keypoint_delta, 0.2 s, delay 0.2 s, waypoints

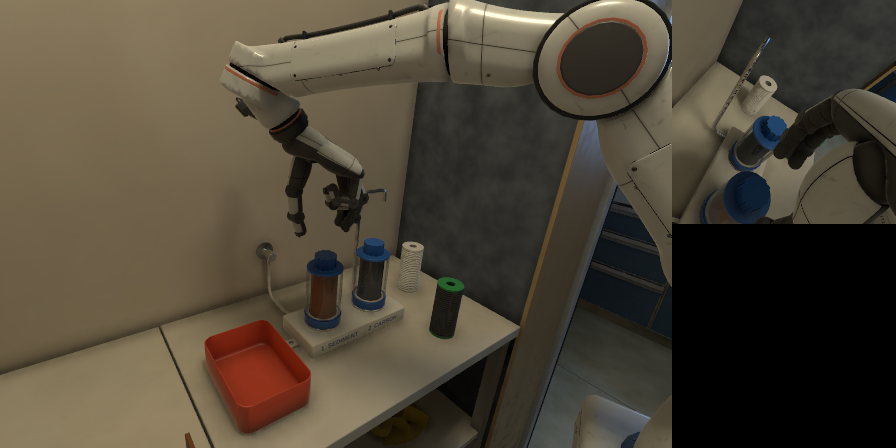R -11 263 670, 1 100 0, 86 -1 51, 70, tips 21 21 177, 34 112 178, 9 112 178, -14 57 94, -30 55 84. Base. Camera 1326, 2 37 93, 100 -6 0

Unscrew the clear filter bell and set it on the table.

R500504500502500502494501498t500500500i500500500m500499500r501500500l500500500 B500500500
